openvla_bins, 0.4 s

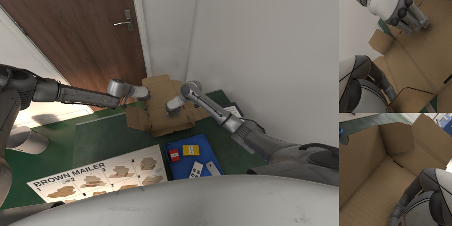R 20 16 849, -3 54 84, -96 22 -18, 0, tips 19 44 120, 20 54 121, 7 48 68, -11 47 60. L -162 -84 849, -10 23 97, -96 23 -15, 4, tips 17 -36 122, 19 -66 124, 7 -47 80, -11 -44 72. Base. Head -9 57. Camera 728, 0 -54 -84

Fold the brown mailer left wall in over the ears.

128 128 128 128 128 128 0 128 128 128 128 128 128 128 128 128 128 128 128 128 128 128 128 128 128 1 129 124 128 128 132 128 128 128 128 128 128 128 128 128 128 128 128
